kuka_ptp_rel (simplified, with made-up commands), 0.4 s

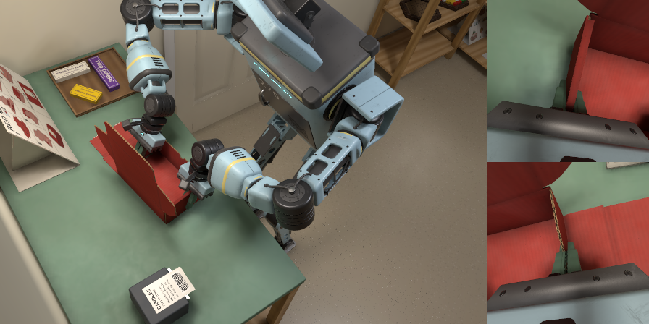R joints 113 43 -109 116 -131 64 -99, 523 -177 844, 48 5 -88, 9 -100 -1, 2. L joints 115 19 -108 107 -117 76 -79, 487 49 848, 34 4 -94, 10 -99 -1, 9. Torso joints 416. Base. Camera 934 648 2128, -43 -39 -81, -77 63 11

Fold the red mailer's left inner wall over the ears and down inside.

R: PTP_REL {A1 0.00, A2 0.00, A3 0.00, A4 -0.09, A5 0.05, A6 -0.07, A7 -0.07}
R: GRIP(0.4)
L: PTP_REL {A1 -1.22, A2 -0.28, A3 -0.71, A4 -0.75, A5 -1.30, A6 -0.73, A7 0.53}
L: GRIP(8.8)
